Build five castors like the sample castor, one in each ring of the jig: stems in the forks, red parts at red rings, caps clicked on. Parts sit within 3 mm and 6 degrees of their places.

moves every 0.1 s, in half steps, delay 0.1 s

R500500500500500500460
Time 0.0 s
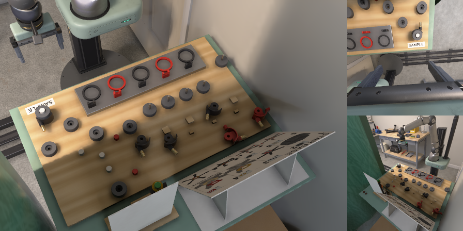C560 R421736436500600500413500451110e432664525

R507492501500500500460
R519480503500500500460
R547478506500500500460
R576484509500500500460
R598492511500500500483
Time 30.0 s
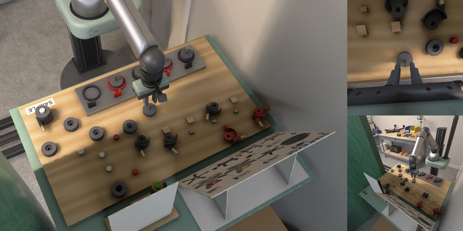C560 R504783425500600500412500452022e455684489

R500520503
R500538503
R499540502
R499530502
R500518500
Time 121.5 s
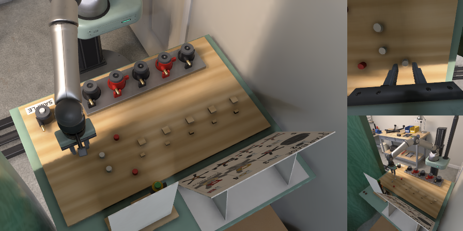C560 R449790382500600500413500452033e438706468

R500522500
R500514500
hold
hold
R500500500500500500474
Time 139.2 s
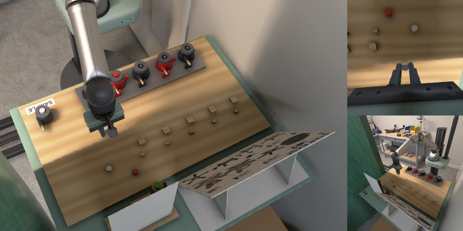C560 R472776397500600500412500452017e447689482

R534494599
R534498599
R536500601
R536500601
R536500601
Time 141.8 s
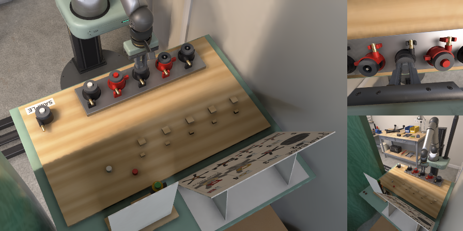C560 R494781463500600500412500452017e451666519

R500518500
R500520500
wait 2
R502516501
R502510501
R500504500
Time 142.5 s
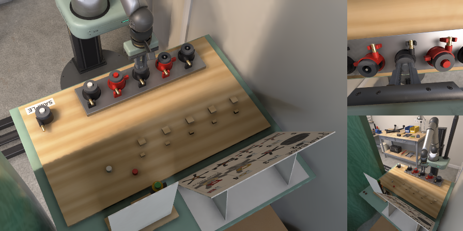C560 R494781463500600500412500452017e451666519

R500500500
R500498500
hold
hold
R500500500500500500516
hold
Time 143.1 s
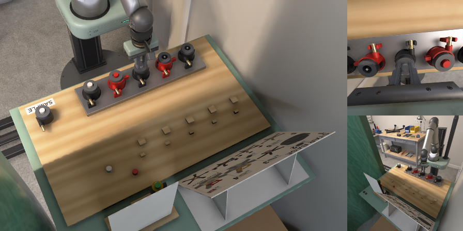C560 R494781463500600500412500452017e451666519

R501496498
R501484496
R500472487
R499474460498500499500
R500484429497500497500
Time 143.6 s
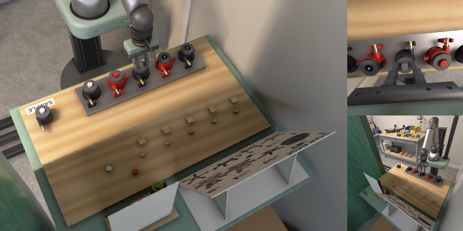C560 R495777461500600500412500452033e450666519

R499494408494500498500
R498498399494500498500
R498500397494500498500
R498500394493500496500
R498500394491500495500e497536438
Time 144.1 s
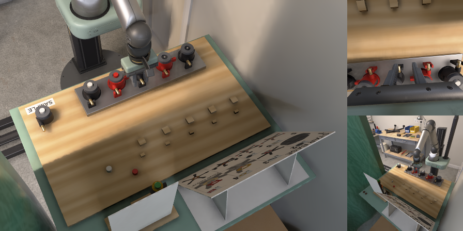C560 R495775434503600495412500452033e452674503

R498500394491500495500
R498500394491500495500
R502500395491500495500
R499502395493500496500
R498502394493500496500
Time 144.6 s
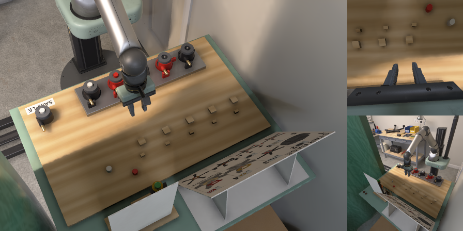C560 R494775408507599489412501452033e453683489

R498504394491500495500
R499508395490500497500
R500516398493500496500
R503526403493500496500
R502540420
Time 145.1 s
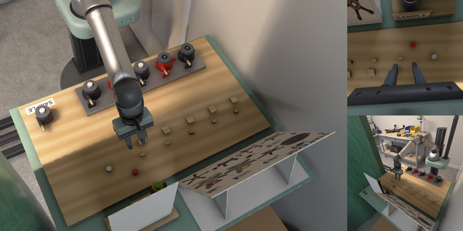C560 R494777379510598483412500452033e455703472

R502548442494500498500
R500544466
R499532486
R501518496
hold
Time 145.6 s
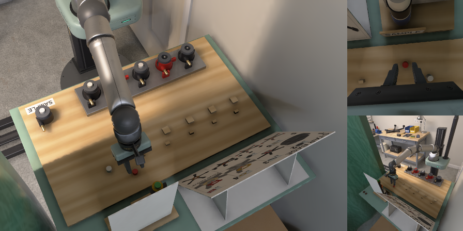C560 R494788365511597479412500452033e458722463

hold
hold
R499514502
R500528503
R499530502
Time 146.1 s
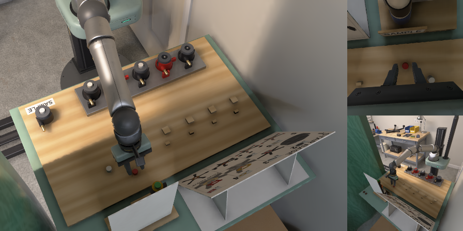C560 R494792365512597479412500452033e458722463

R499524502
R500514500
R500508500
hold
hold
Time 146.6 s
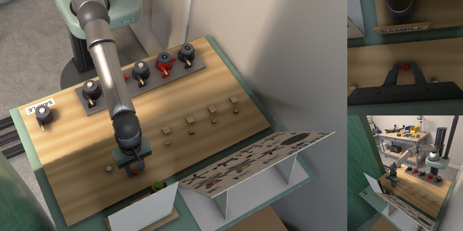C560 R494795366511597479412500452033e458723462

R500498500498500499474
hold
R500500500500500500500
hold
hold
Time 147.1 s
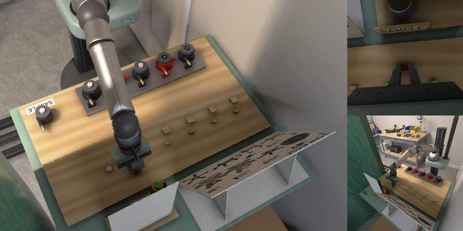C560 R494795366512597479412500452017e458722462

hold
R500476500
R500450506
R505430525
R511424546
R516434571
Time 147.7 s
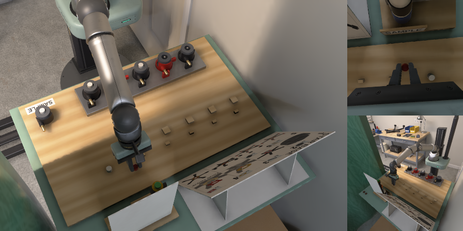C560 R494786368512597478412500452017e457716465

R519454589
R520472598
R522486602
R522496605
R522498605e493440565
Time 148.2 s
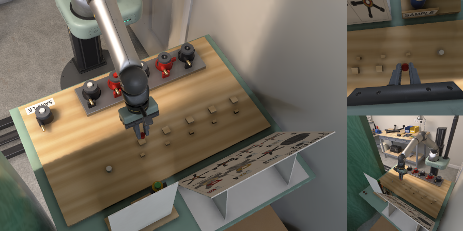C560 R499775392512597478412500452017e456690482

R520500603
R522502605
R523500603
R522500602
R522500602
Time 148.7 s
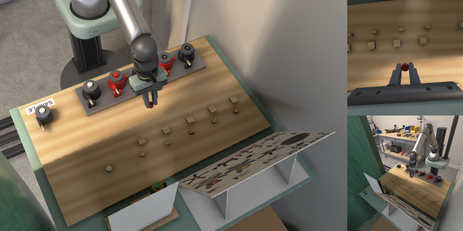C560 R506774423512597478412500452017e455674504

R520500603
R522500605
R523500603
R522502602
R522504602
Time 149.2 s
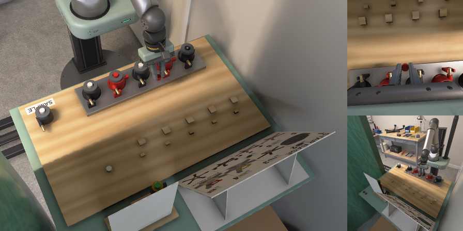C560 R512775452512597478412500452017e454666522

R519504592
R517506577
R513510556
R509512536
R503508515
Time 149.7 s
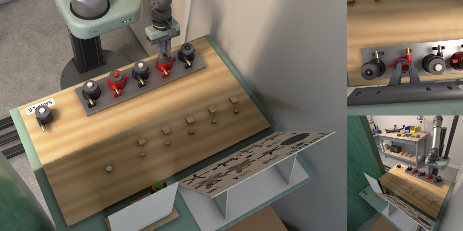C560 R516776473512597478412500452017e454664530

hold
R500500500
hold
hold
R500504500
R499508502
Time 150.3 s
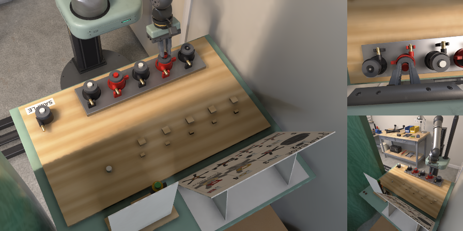C560 R516777474512597479412500452017e454664530

R499508502
R500508500
R500508500
R500508500
R500508500
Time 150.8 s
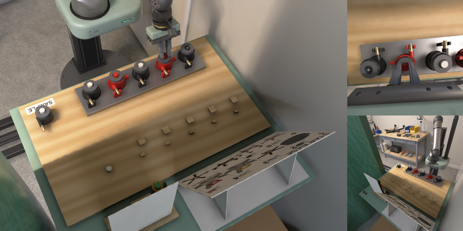C560 R516779474512597479412500452017e455664529

R500510500
R500510500
R501514498500500500500
R501518498
R501520498
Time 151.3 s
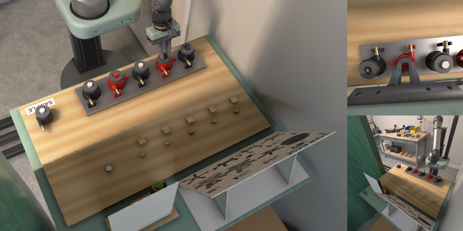C560 R516780474512597478412500452017e455664529

hold
hold
R500516500
R500510500
R499506502
R499500502
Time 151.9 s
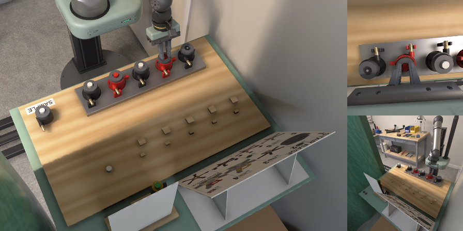C560 R516780474512597478412500452017e455664529

hold
hold
R500500500500500500516
R500498500
R497486495
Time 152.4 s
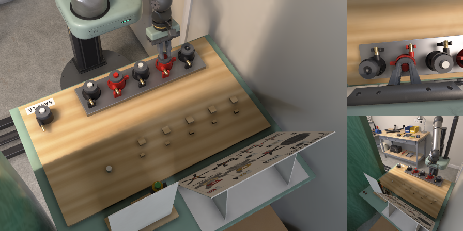C560 R516780474512597478412500452032e455664529

R494474485
R485476459
R473486433
R466496416502500501500
R462500408
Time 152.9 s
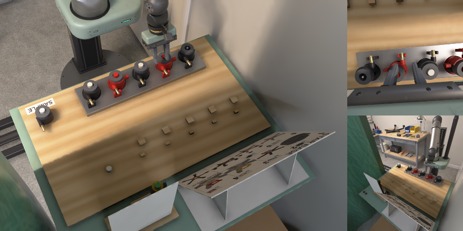C560 R511775461512597479412500452033e453665525

R462502405502500501500
R459500406
R461500407502500501500
R462500405
R462500405502500501500
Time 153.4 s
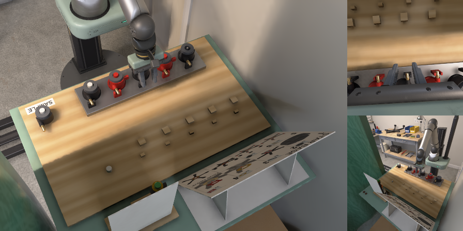C560 R500775435511598481412500452033e453670511

R461500407
R462500405e485532437
R462500405502500501500
R461500407
R462500405
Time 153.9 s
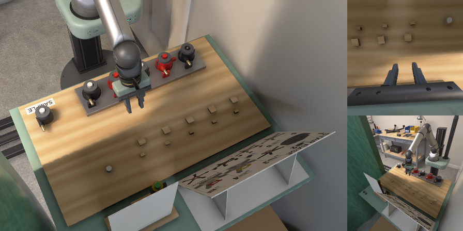C560 R490775408510598483412500452033e450680493

R462500405500500500500
R462500405502500501500
R461500407
R462502405
R462512408500500500500
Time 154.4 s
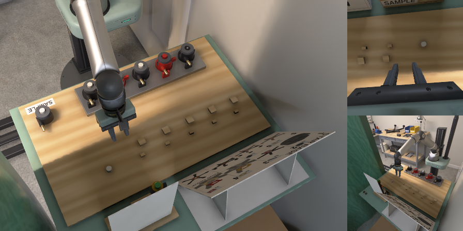C560 R479775382509598484412500452033e448696476

R466526416502500501500
R476544435
R485554459
R491546479
R496534492
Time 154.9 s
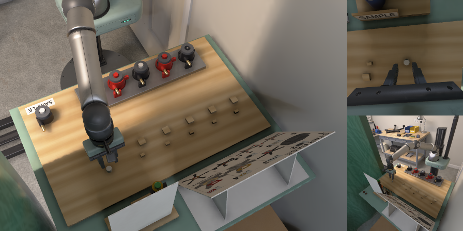C560 R473786368509598485412500452033e448714464

R500516497
hold
hold
R502500501
R502502501
R500514503
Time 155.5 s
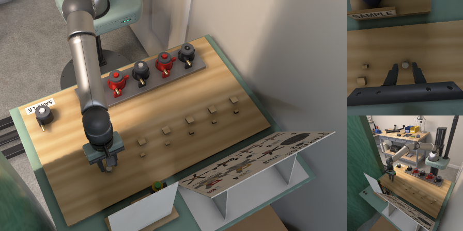C560 R473789367509598484412500452033e448716463

R499526502
R499530502
R499526502
R500514500
R500506500
